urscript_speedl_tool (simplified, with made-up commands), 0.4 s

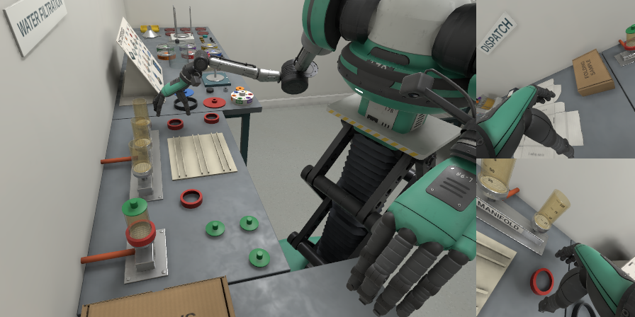R -221 523 974, -3 100 8, -99 -2 -12, 93, tips 15 -6 124, 21 102 125, 4 102 125, -12 101 122, -28 98 106. L 191 298 207, -1 100 -1, 82 1 57, 96, tips 15 12 123, 21 -106 124, 4 -106 125, -13 -107 122, -28 -104 102. Camera 585, 2 60 80, 100 -3 0

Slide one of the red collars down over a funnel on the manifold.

right: speedl(in_tool([-0.004, -0.008, 0.079, 0.00, -0.01, 0.02]), a=5)
right: rq_move(62)
right: set_thumb([0.000, 0.009, 0.000])
right: set_index([0.000, -0.015, 0.001])
right: set_middle([0.000, -0.013, 0.000])
right: set_ring([0.000, -0.015, 0.001])
right: set_little([0.002, -0.003, 0.003])
left: speedl(in_tool([0.000, 0.000, 0.000, 0.00, 0.00, 0.00]), a=5)
left: rq_move(0)
left: set_thumb([0.000, 0.000, 0.000])
left: set_index([0.000, 0.000, 0.000])
left: set_middle([0.000, 0.000, 0.000])
left: set_ring([0.000, 0.000, 0.000])
left: set_little([0.000, 0.000, 0.000])
